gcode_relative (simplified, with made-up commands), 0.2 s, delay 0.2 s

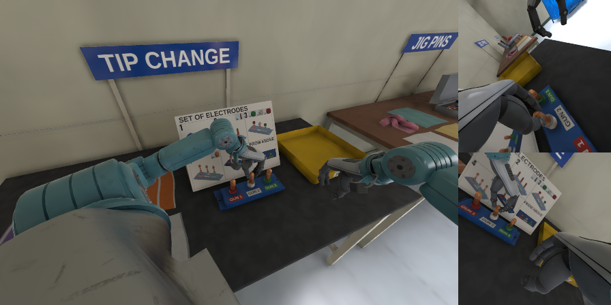R 546 137 157, 0 0 -100, 50 87 0, 35, tips 15 22 124, 21 71 125, 4 72 125. L 447 353 100, 0 0 -100, -98 21 0, 11, tips 15 -33 125, 21 -60 126, 4 -59 126. Base. Head 53 39. Camera 124 68 543, 47 62 -63, 80 -61 0

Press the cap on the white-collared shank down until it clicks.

T1 G91 G1 X0.0 Y0.0 Z0.0 A0.0 B0.0 C0.0 S34.9
T2 G91 G1 X0.0 Y0.1 Z-1.6 A0.0 B0.0 C0.0 S0.0
T2 M100 (thumb) -0.9 1.2 0.1
T2 M100 (index) -0.4 -1.5 0.7
